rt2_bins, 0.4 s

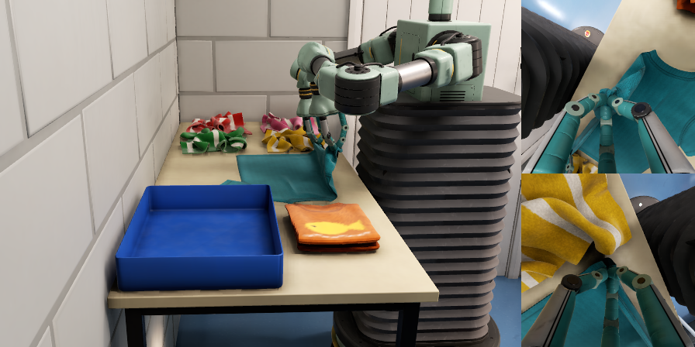R 337 -165 55, -19 0 -98, -47 88 9, 0, tips 0 -8 147, 8 2 147, 1 7 143. L 337 141 126, -25 -1 -97, 47 88 -13, 0, tips 0 7 148, 9 -4 148, -4 -6 146. Base. Camera 619 1540 506, -6 -95 -31, -100 6 1

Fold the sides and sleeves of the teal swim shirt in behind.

0 122 128 130 128 126 130 171 128 128 128 128 128 128 128 128 128 115 128 138 126 126 125 159 128 128 128 128 128 128 128 128 128 128 128 128
